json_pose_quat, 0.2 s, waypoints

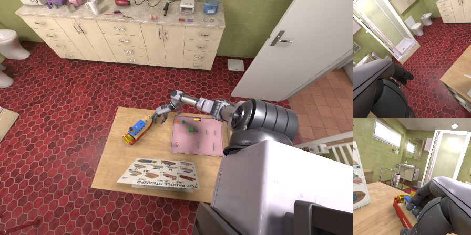R 427 -340 135, 12 57 -81, 81 41 41, 32, tips 15 23 124, 23 71 126, 5 70 126, -11 40 66, -27 38 60. L 242 294 698, 0 0 -100, -100 0 0, 96, tips 15 12 123, 26 -105 124, 5 -106 125, -16 -106 122, -40 -102 103. Base. Head -69 65. Camera 181 -56 980, 15 -39 -91, -94 -35 0
{"right": {"position": [0.427, -0.340, 0.135], "rotation": [0.091, -0.455, -0.836, -0.294], "gripper": 0.032, "thumb": [0.015, 0.023, 0.124], "index": [0.023, 0.071, 0.126], "middle": [0.005, 0.070, 0.126], "ring": [-0.011, 0.040, 0.066], "little": [-0.027, 0.038, 0.060]}, "left": {"position": [0.242, 0.294, 0.698], "rotation": [0.000, -0.707, 0.707, 0.000], "gripper": 0.096, "thumb": [0.015, 0.012, 0.123], "index": [0.026, -0.105, 0.124], "middle": [0.005, -0.106, 0.125], "ring": [-0.016, -0.106, 0.122], "little": [-0.040, -0.102, 0.103]}, "base": [0.000, 0.000, 0.000], "head": [-1.209, 1.140]}

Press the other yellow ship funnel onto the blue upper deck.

{"right": {"position": [0.350, -0.390, 0.115], "rotation": [0.015, -0.279, -0.933, -0.226], "thumb": [0.015, 0.024, 0.124], "index": [0.023, 0.071, 0.125], "middle": [0.005, 0.069, 0.125], "ring": [-0.012, 0.041, 0.066]}, "head": [-1.207, 1.140]}
